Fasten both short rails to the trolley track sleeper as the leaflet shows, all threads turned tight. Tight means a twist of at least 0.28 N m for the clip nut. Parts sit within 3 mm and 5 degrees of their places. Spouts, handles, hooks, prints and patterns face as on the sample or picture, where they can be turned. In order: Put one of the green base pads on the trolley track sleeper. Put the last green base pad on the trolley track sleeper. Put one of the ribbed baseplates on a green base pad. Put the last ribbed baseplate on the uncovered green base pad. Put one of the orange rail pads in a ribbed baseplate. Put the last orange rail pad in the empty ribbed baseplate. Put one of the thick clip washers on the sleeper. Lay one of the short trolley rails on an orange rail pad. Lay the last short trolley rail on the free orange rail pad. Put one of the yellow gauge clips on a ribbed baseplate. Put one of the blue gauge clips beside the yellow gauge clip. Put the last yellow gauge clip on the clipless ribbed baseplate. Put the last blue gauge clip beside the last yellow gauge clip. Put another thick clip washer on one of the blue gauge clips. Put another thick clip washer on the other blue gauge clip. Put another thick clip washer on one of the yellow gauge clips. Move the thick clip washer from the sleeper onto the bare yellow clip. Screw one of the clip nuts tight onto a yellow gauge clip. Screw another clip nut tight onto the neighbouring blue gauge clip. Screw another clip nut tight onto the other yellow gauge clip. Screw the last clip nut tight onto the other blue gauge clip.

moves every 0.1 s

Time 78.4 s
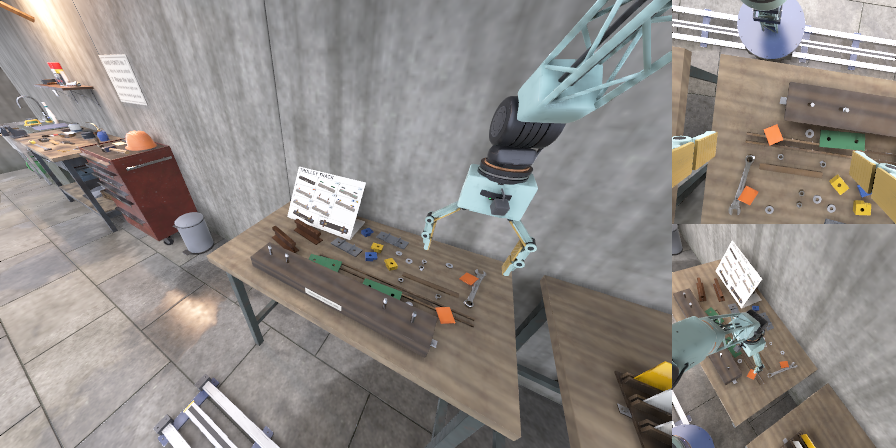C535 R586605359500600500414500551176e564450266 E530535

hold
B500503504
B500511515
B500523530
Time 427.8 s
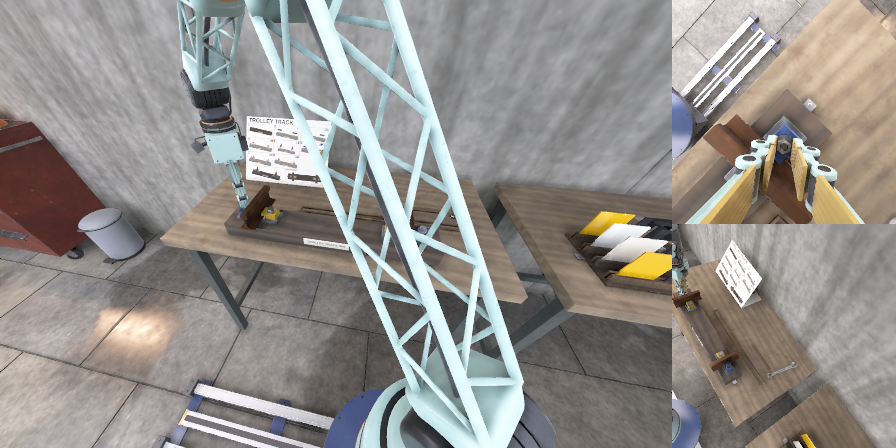C541 R419613414500600500452500588023e483471334 E480542

R500500500500459500500
R500500500500459500500
R500500500500459500500
R500500500500459500500
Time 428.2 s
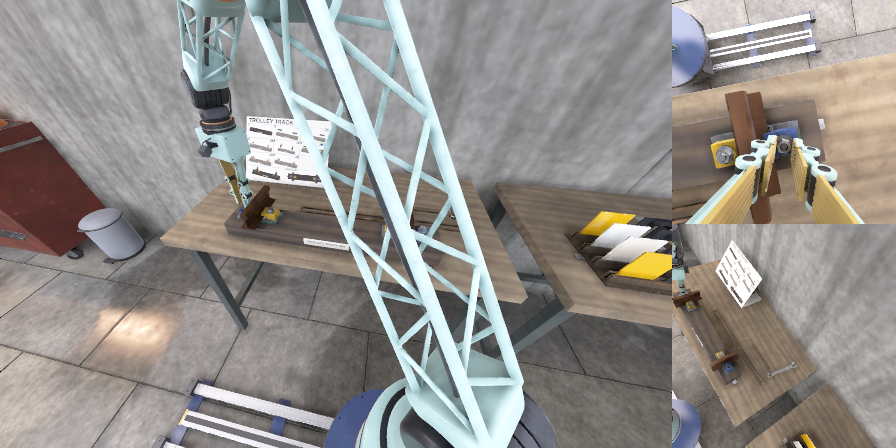C541 R419613414500600500410500544023e484471334 E480542

R500500500500459500500
R500500500500459500500
R500500500500458500500
R500500500500458500500
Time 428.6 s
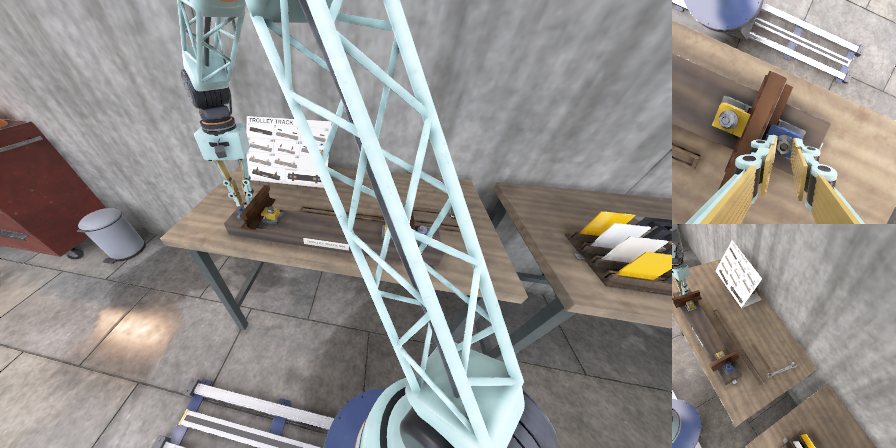C541 R419613414500600500401500485023e484471334 E480542

R500500500500459500500
R500500500500459500500
R500500500500459500500
R500500500500459500500
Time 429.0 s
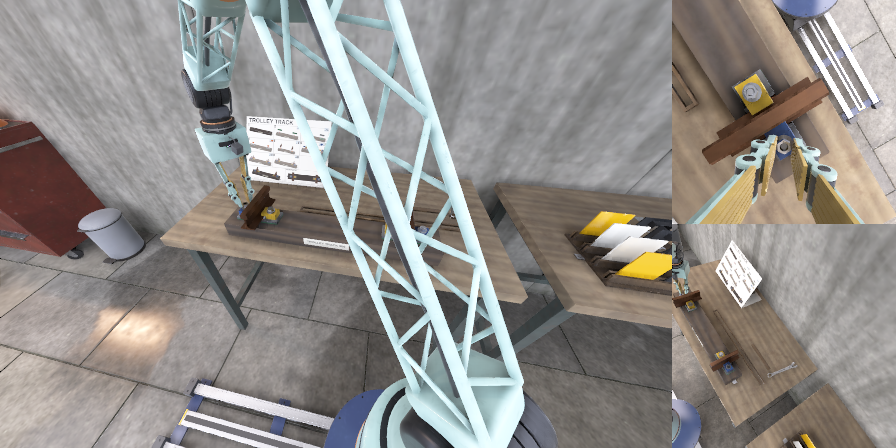C541 R419613414500600500427500431023e484471334 E480542

R500500500500459500500
R500500500500458500500
R500500500500458500500
R500500500500459500500
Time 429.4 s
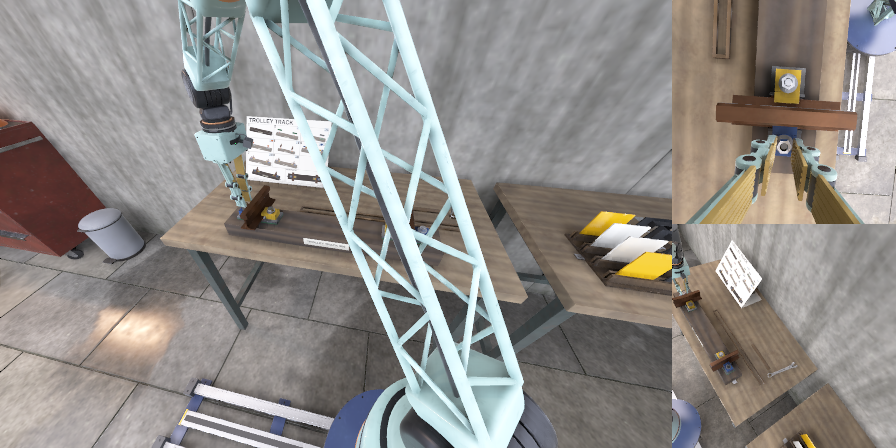C541 R419613414500600500473500404023e484471334 E480542

R500500500500459500500
R500500500500459500500
R500500500501459500500
R500500500501459500500
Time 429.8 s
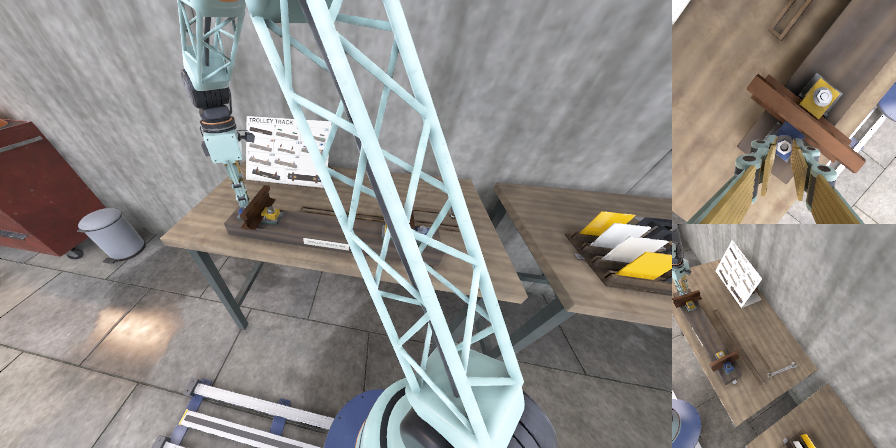C541 R419613414500600500539500408023e484471334 E480542

R500500499500459500500
R500501500500459500500
R500500500500458500500
R500500500500458500500
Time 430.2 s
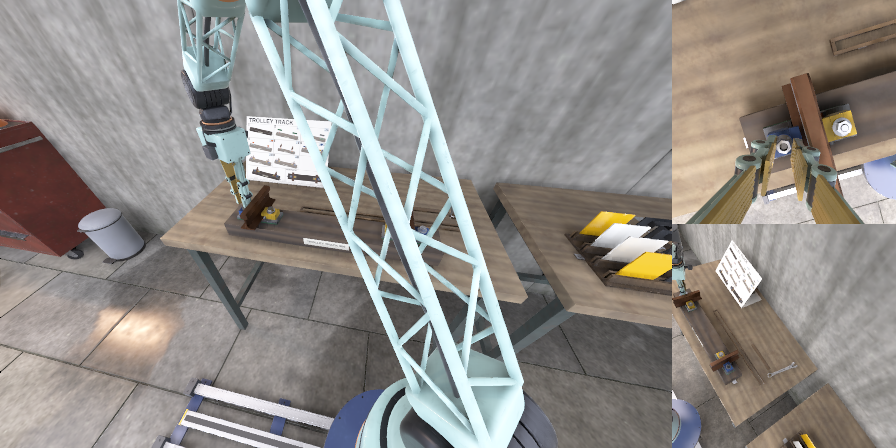C541 R419613414500600500585500448023e484471334 E480542

R500502500500464500500
R500504500500472500500
R500504500500481500500
R500502500500488500485
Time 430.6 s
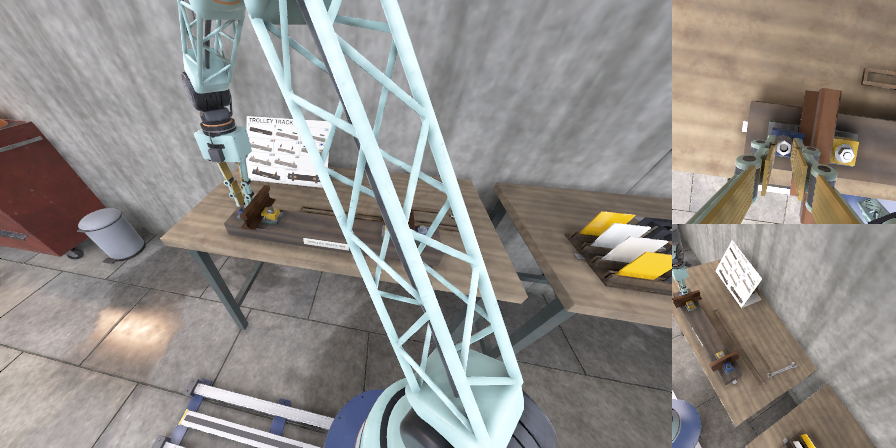C541 R419615414500600500598500483023e483471334 E480542

R500501500500494500500
hold
hold
hold
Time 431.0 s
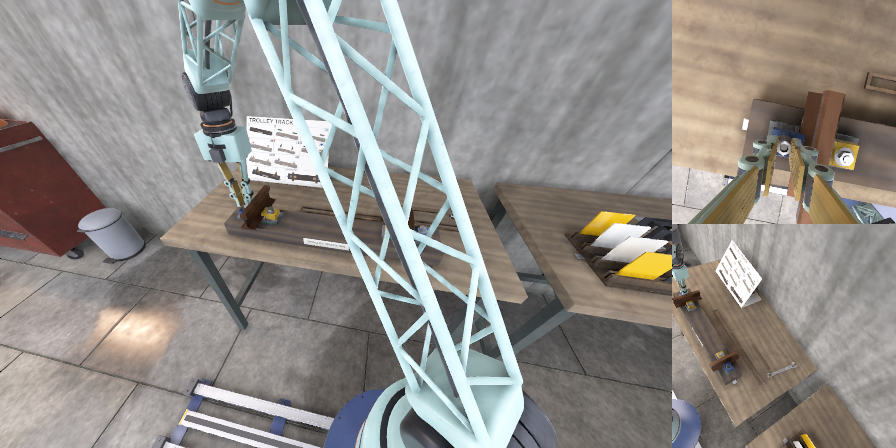C541 R419615414500600500599500486018e483471334 E480542

hold
hold
R500500500500510500500
R500500500500525500500
R500500500500536500500
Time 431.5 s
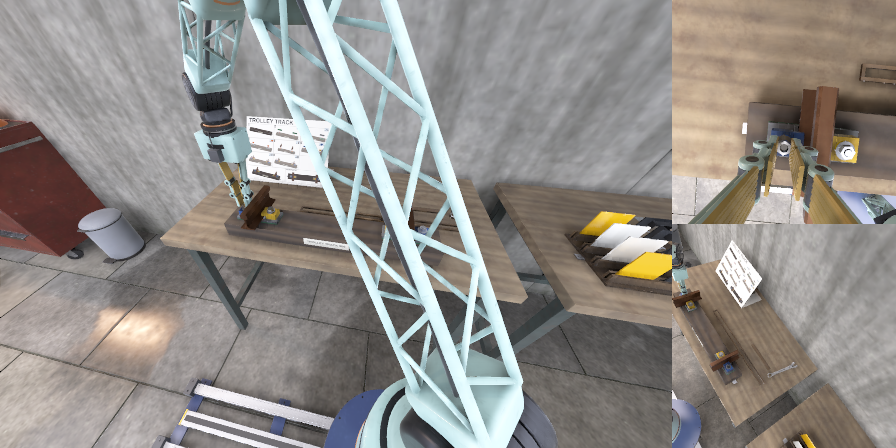C541 R419615414500600500595500470018e483471334 E480542

R500500500500540500500
R500500500500541500500
R500500500500541500500
R500500500500541500500
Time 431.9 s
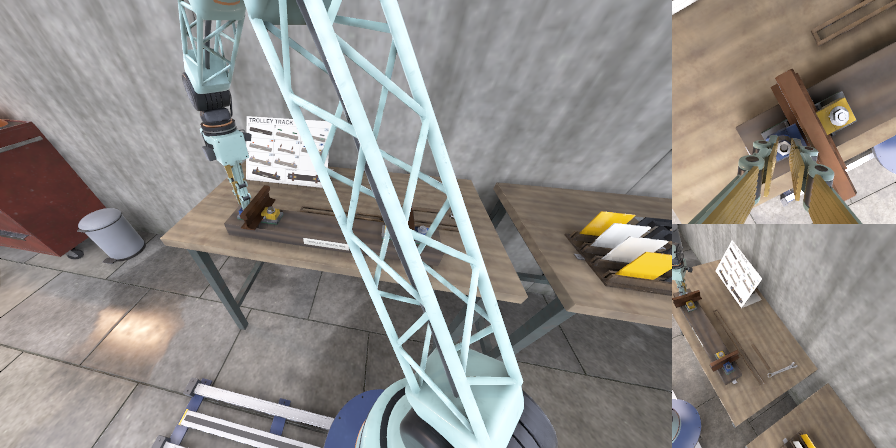C541 R419615414500600500562500421018e483471334 E480542

R500500500500542500500
R500500500500542500500
R500500500500541500500
R500500500500541500500
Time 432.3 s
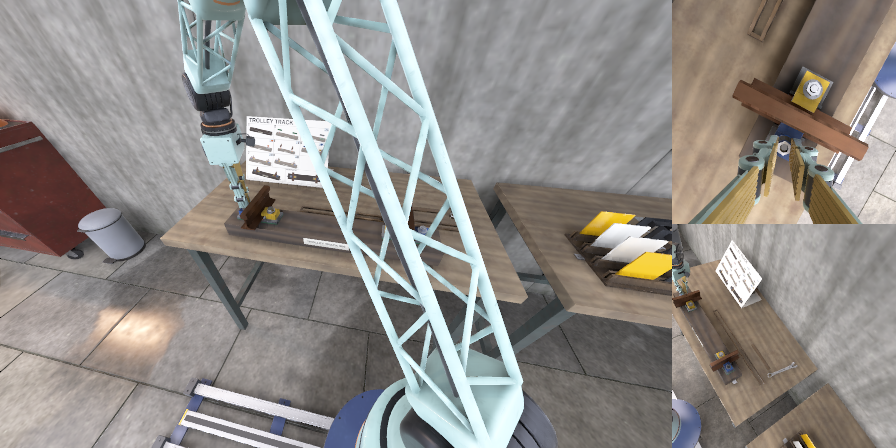C541 R419615414500600500505500400018e483471334 E480542

R500500500500542500500
R500500500500542500500
R500500500500541500500
R500500500500541500500
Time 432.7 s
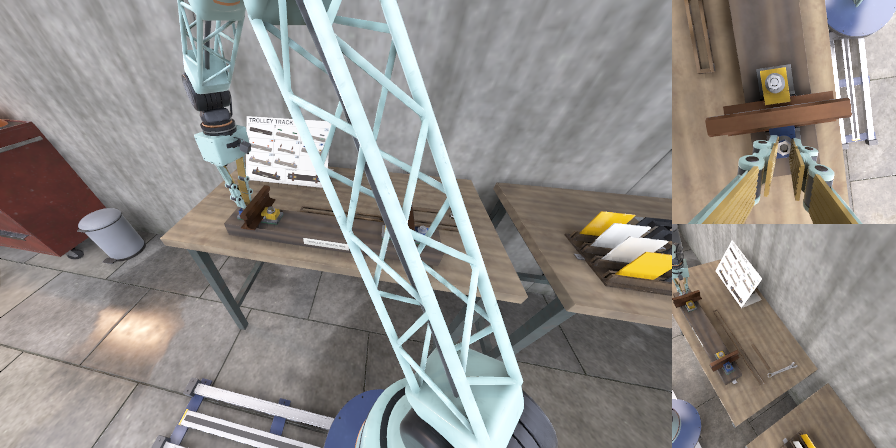C541 R419615414500600500447500415018e483471334 E480542

R500500500500542500500
R500500500500542500500
R500500500500541500500
R500500500500541500500
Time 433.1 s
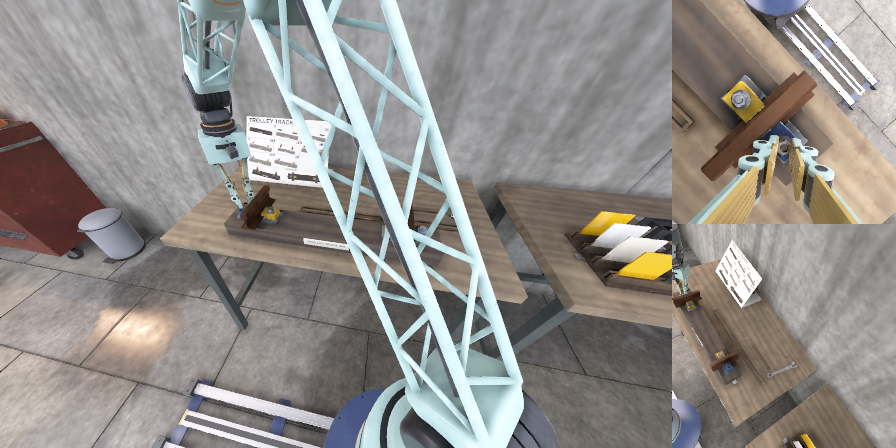C541 R419615414500600500408500461018e483471334 E480542

R500500500500542500500
R500500500500542500500
R500500500500542500500
R500500500500541500500
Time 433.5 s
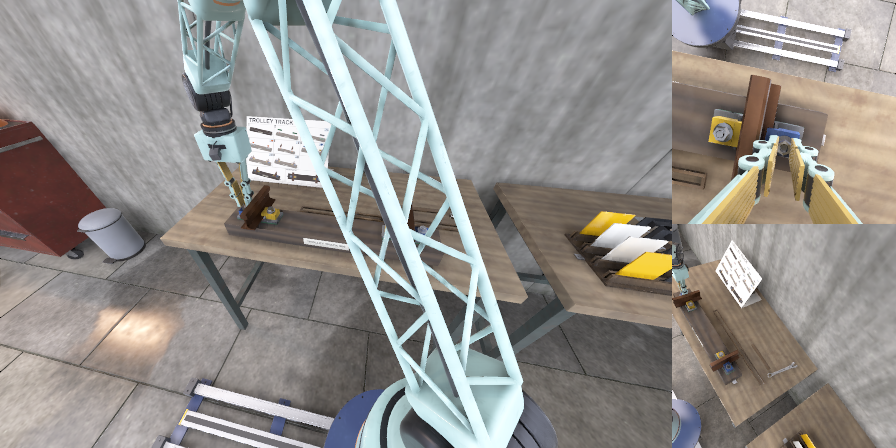C541 R419615414500600500402500521018e483471335 E480542

R500500500500541500500
R500500500500542500500
R500500500500542500500
R500500500500541500500
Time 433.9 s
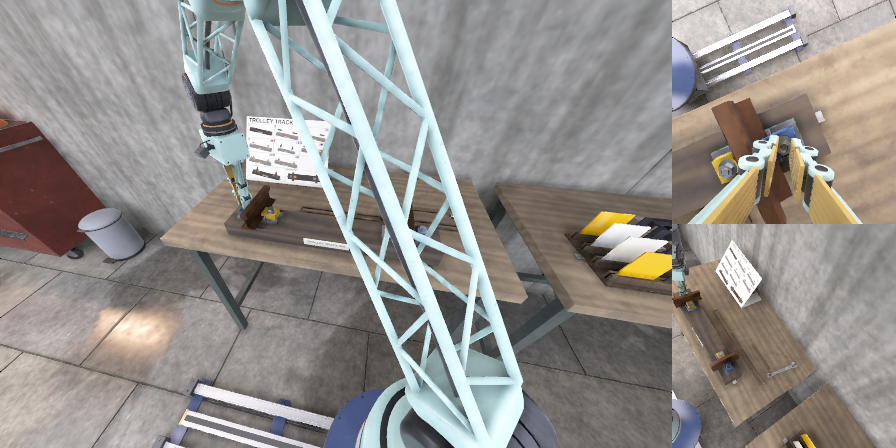C541 R419615414500600500432500574018e483471335 E480542

R500500500500541500500
R500500500500542500500
R500500500500542500500
R499500500500542500500
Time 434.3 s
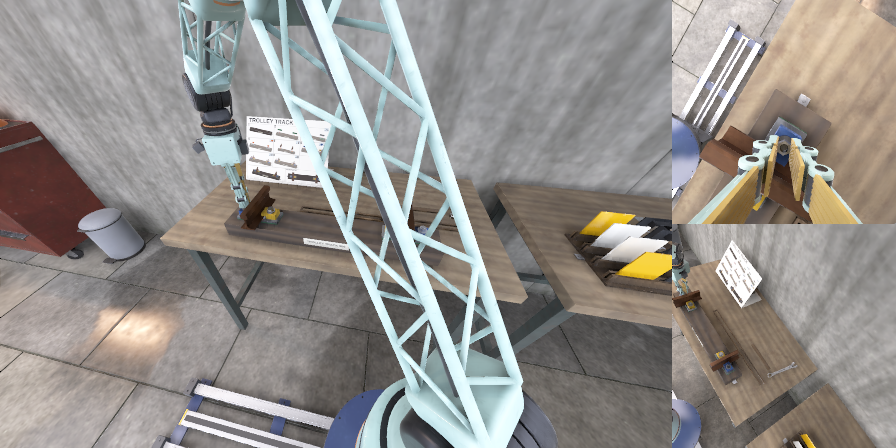C541 R419615414500600500487500599018e483471335 E480542

R499500500500542500500
R500500500500542500500
R500500500500537500500
R500500500500528500500
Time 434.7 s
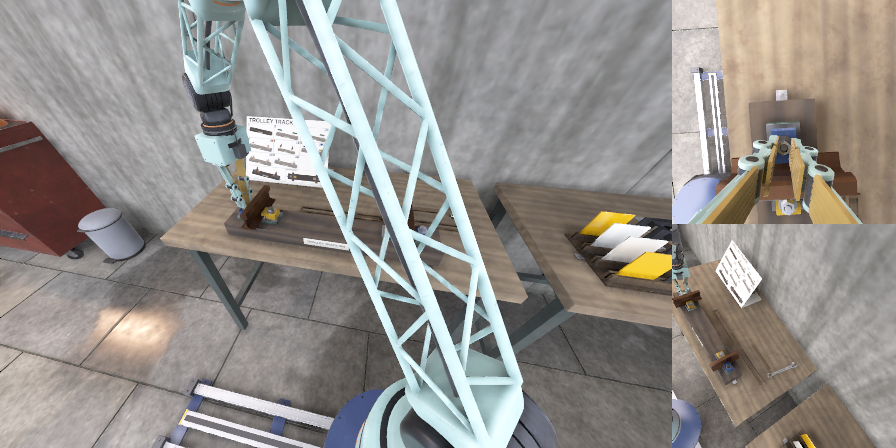C541 R419615414500600500545500590018e483471335 E480542

R499500500500519500500
R500500500500513500510
R500500500500507500505
R500500500500503500500
